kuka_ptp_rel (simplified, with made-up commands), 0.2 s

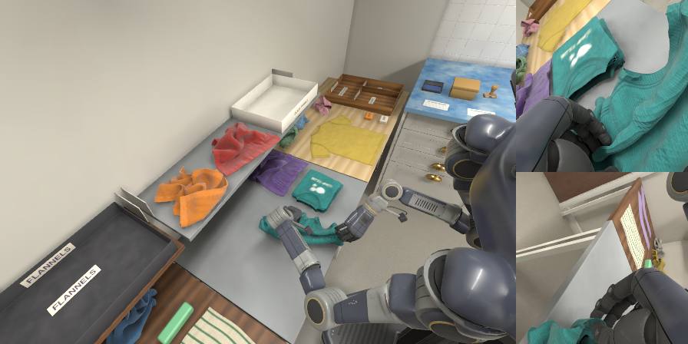R joints -2 -26 -5 126 35 -72 -99, 310 -70 103, 50 2 -87, -4 100 0, 0, tips 15 47 121, 22 59 125, 4 59 124, -13 55 122, -27 56 109. L joints 8 41 -52 59 61 -65 -62, 508 -38 42, 6 0 -100, -4 100 0, 23, tips 15 -28 124, 21 -66 125, 4 -66 125, -13 -67 121, -27 -69 109. Torso joints 661. Base. Camera 250 497 978, 43 -56 -71, -84 -54 -8

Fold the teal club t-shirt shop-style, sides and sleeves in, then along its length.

R: GRIP(0.3)
L: PTP_REL {A1 -0.20, A2 0.60, A3 0.13, A4 0.93, A5 -0.19, A6 -0.84, A7 1.26}
L: GRIP(30.8)
L: SET_thumb({thumb_x -0.1, thumb_y 2.8, thumb_z 0.0})
L: SET_index({index_x 0.0, index_y -2.4, index_z 0.0})
L: SET_middle({middle_x 0.0, middle_y -3.2, middle_z 0.0})
L: SET_ring({ring_x 0.0, ring_y -2.3, ring_z 0.0})
L: SET_little({little_x 0.1, little_y -2.7, little_z 0.0})
